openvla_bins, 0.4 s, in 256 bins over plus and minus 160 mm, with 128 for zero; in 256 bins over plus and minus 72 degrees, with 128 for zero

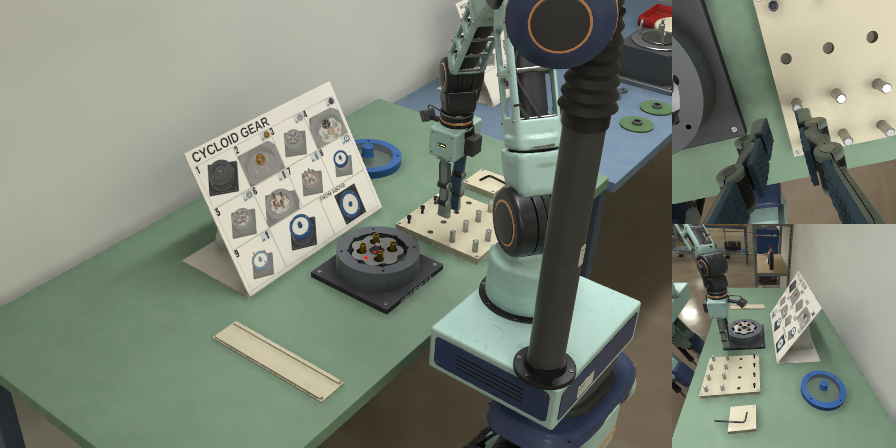R 228 -41 1827, 0 84 54, 62 -43 66, 25. Base. Camera 1064, 0 -84 -55

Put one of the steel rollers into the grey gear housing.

136 158 154 128 128 128 46 128 128 128
